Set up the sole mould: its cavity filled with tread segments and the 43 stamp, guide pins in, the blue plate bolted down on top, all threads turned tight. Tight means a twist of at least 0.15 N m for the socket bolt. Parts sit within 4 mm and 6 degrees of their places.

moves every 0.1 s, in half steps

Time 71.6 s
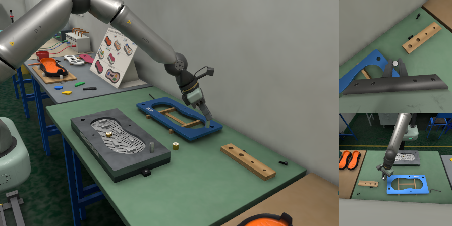C525 R540612483557582501500501400015e430512470

R362500517500516500500
R360502517500516500500
R360502517498514500500
R362500517498514500500
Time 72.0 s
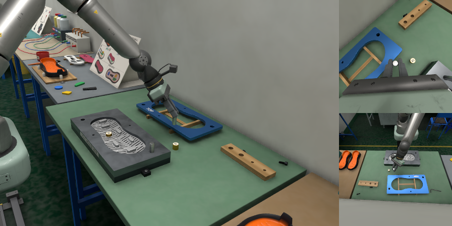C525 R506612487556582494489501401015e405504481

R362500517498516500500
R362500517500516500500
R360500517500514500500
R360500517498514500500
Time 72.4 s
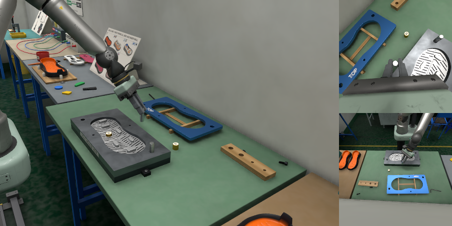C525 R475612491555582488478501402015e376504487

R360502517498514500500
R360500519498516500500
R360500517500516500500
R364502517500514500500
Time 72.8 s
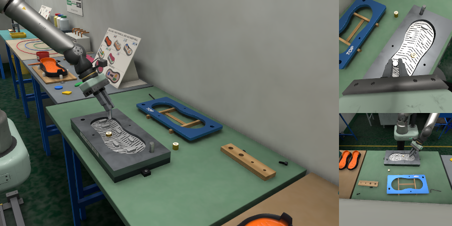C525 R444612495554582482467501405015e345508484

R376508516498512500500
R394512516498510500500
R430514511500508500500
R464512505
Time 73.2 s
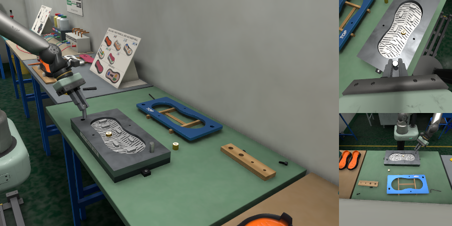C525 R423614497552582478461500408015e325514477

R486508504
hold
hold
hold
hold
